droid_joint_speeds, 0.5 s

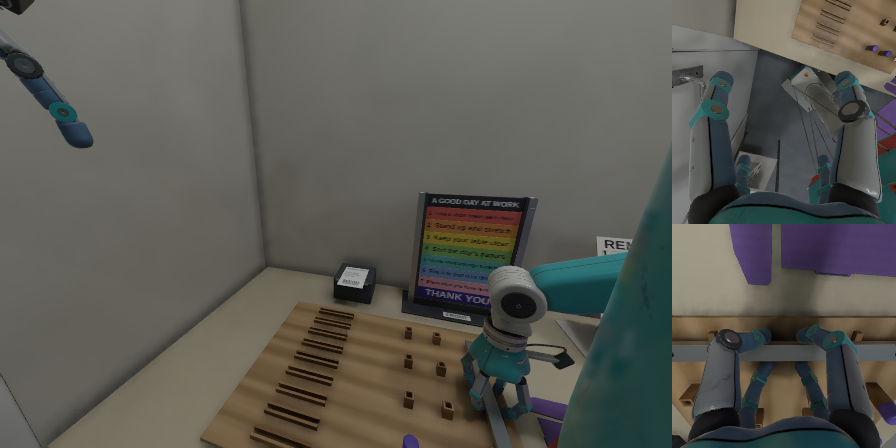R joints -30 59 -11 111 48 -65 -57, 160 -487 27, -1 1 -100, 29 96 0, 41, tips 0 -28 123, 27 0 123, 0 27 123, -27 0 123. L joints 100 27 -66 86 -78 99 -9, 418 6 465, 0 0 -100, 0 -100 0, 126, tips 0 73 123, 73 0 123, 0 -73 123, -73 0 123. Torso joints 593. Base. Head -46 17. Camera 141 -67 453, 67 -68 -30, -72 -70 0

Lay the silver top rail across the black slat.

[0.00, 0.00, 0.00, 0.00, 0.00, 0.00, 0.00, 0.85, 0.000, 0.005, 0.000, -0.006, 0.000, -0.002, 0.000, -0.006, -0.002, 0.006, 0.000, -0.001, 0.00, 0.00, 0.00, 0.00, 0.00, 0.00, 0.00, 0.00, 0.000, 0.000, 0.000, 0.000, 0.000, 0.000, 0.000, 0.000, 0.000, 0.000, 0.000, 0.000, 0.000, 0.000, 0.000, 0.000, 0.00, 0.00]
